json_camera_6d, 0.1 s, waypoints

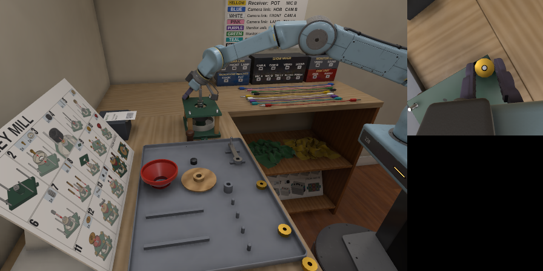R -73 -160 935, -61 61 50, 19 -49 85, 28. Camera 451, 0 -86 -50
{"arm": {"position": [-0.073, -0.160, 0.935], "rotation": [-0.767, -0.615, -0.184, 0.194, -0.495, 0.847], "gripper": 0.028}}

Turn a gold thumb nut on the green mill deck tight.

{"arm": {"position": [-0.072, -0.160, 0.935], "rotation": [-0.766, -0.616, -0.182, 0.197, -0.494, 0.847], "gripper": 0.035}}
